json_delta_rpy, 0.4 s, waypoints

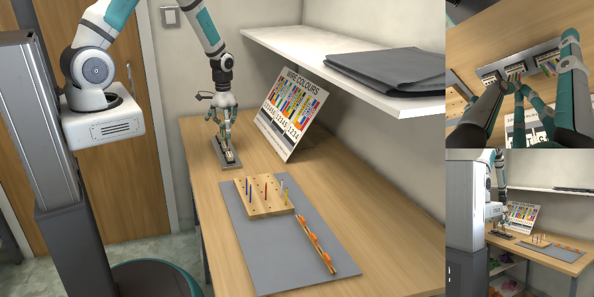R 510 102 120, -1 -1 -100, 100 0 -1, 1, tips 0 -7 146, 100 -32 140, 5 6 147, -7 7 147, -89 -29 145. Base. Camera 23 -912 630, 37 80 -48, 90 -44 -4

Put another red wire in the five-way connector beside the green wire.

{"arm": {"position": {"x": 0.3, "y": -0.6, "z": -10.1}, "rotation": {"roll": 0.4, "pitch": -0.2, "yaw": 0.0}, "thumb": {"thumb_x": -1.0, "thumb_y": 7.0, "thumb_z": -4.0}, "index": {"index_x": 1.0, "index_y": 0.4, "index_z": -0.4}, "middle": {"middle_x": -4.0, "middle_y": -5.0, "middle_z": -3.3}, "ring": {"ring_x": 5.4, "ring_y": -9.8, "ring_z": -6.1}, "little": {"little_x": -0.1, "little_y": -0.1, "little_z": -0.1}}}
